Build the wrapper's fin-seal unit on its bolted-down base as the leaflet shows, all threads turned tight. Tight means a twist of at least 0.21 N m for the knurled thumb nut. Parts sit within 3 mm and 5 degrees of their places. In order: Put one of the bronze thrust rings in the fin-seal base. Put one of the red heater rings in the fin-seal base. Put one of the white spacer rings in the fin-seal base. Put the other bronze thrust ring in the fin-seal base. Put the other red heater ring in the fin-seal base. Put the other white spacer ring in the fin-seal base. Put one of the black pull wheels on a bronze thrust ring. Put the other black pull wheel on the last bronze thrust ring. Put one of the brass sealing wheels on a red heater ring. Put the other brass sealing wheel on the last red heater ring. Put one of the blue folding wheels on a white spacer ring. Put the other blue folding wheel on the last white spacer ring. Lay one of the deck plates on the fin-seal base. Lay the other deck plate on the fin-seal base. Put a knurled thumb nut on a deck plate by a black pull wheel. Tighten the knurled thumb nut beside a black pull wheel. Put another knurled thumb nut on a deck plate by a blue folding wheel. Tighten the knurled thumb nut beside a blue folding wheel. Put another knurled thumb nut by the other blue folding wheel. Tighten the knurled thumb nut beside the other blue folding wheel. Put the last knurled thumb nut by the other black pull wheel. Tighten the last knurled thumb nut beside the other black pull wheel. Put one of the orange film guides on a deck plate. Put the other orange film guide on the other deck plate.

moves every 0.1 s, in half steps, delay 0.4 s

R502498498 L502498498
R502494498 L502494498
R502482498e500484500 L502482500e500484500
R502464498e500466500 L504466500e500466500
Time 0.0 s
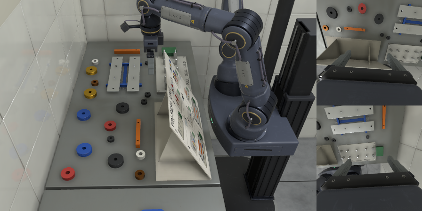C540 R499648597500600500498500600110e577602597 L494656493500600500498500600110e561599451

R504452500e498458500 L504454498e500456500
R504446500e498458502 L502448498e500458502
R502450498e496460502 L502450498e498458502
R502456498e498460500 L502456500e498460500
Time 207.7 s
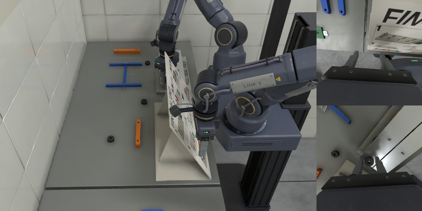C540 R511706538499600500568500573036e532610603 L534679414500600500497500600064e604588398

R502500500500396500500
R502500500500396500500e496526514
R502498500500396500500
R502498500500396500500e494526512
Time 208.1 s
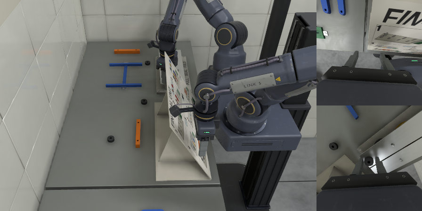C540 R511706538500600500542500591036e533611604 L534679414500600500497500600064e604588398

R502498500500396500500
R502500500500394500500e494528510
R502500500500394500500
R502500500500396500500e496524510
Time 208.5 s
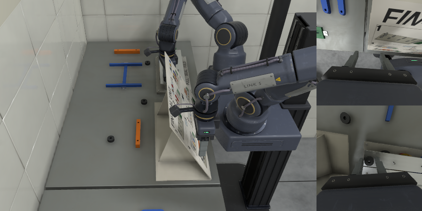C540 R511706538500600500465500594036e532616607 L534679414500600500497500600064e604588398

R500498500500394502500
R502498500500394502500e496524508
R502500500500396500500
R502500502500396500500e496524506
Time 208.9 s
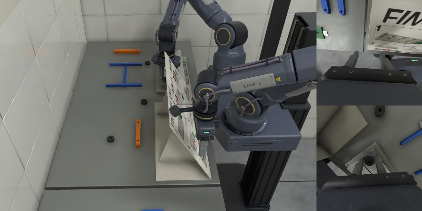C540 R511706538501600500409501542036e531622609 L534679414500600500497500600064e604588398

R502500502500394500500
R502500500500396500500e496522506
R502498500500396500500
R502498500500396500500e496520504
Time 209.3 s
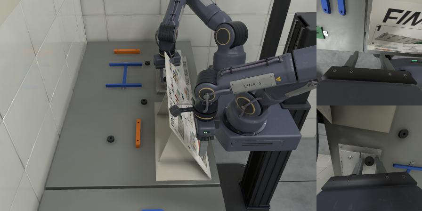C540 R511706538500600500406500465036e530627611 L534679414500600500497500600064e604588398

R502498500500394500500
R502500500500416502500e498518504
R502500500500460502500
hold
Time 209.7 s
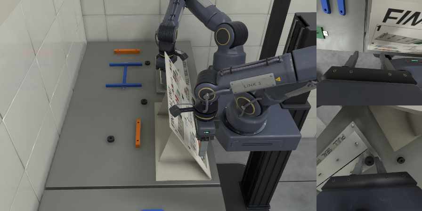C540 R511706538501600500449500414036e529631612 L534679414500600500497500600064e604588398

hold
hold
R502498500500500500464
hold
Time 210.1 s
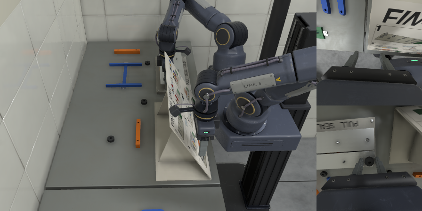C540 R511706538500600500505500400036e529635613 L534679414500600500497500600064e604589398

hold
hold
hold
hold
R502500502500526500500
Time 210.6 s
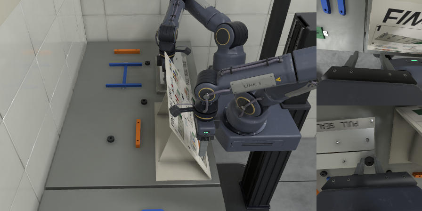C540 R511706538500600500504500400027e529634613 L534679414500600500497500600064e604588398

R502500502500568500500e502488498
R502500502500598500500
R502500502500606500500e504482498
R502498502500608500500
R502498502500610500500e504480496
